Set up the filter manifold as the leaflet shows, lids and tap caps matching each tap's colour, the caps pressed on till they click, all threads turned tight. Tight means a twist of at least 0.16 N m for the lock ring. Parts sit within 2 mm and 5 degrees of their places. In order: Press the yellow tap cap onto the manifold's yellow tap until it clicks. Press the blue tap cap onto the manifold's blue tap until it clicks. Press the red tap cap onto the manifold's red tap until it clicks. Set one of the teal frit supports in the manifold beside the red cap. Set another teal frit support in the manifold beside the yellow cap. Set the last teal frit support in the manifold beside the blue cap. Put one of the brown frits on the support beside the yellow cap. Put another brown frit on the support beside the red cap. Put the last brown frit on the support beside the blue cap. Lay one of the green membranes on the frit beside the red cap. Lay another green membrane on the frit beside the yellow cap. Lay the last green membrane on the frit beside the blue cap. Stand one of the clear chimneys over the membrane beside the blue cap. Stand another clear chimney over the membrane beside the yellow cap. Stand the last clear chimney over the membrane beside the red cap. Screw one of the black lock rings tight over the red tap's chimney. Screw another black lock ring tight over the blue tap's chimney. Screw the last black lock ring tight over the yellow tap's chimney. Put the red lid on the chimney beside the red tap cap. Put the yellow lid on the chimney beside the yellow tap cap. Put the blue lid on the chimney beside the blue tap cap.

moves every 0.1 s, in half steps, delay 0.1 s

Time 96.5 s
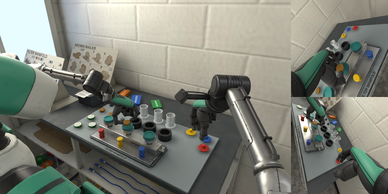C527 R534595376500600499491501600034t515522624i524571626m506572625r490540566l478539560e531569272 L475615422500600501410500456015t517475607i518433608m506455565r490458557l478459552e370559429

L504512502
L503514501
L500512500
L499510498
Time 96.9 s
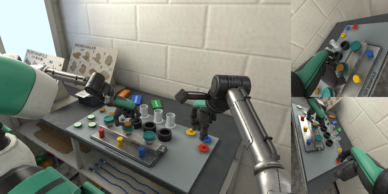C527 R534596376500600499491501600034t515522624i524571626m506572625r490540566l478539560e531569272 L475618423499600502410500456015t517475607i518433608m506455565r490458557l478459552e371560429

hold
L500502500
hold
hold
hold
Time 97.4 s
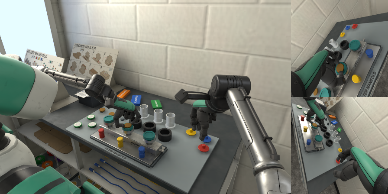C527 R534595376500600499491501600034t515522624i524571626m506572625r490540566l478539560e531569272 L475619423499600502410500456015t517475607i518433608m506455565r490458557l478459552e371561430

hold
Lt499498499i500503499
Lt499500500i500501500
Lt500501500i500499500
Lt500502500i500498500
Lt500503500i500497500
L500498500t500504500i500494500m500500501r500500501l500500501
Lt499506500i499491500m500501505r500500503
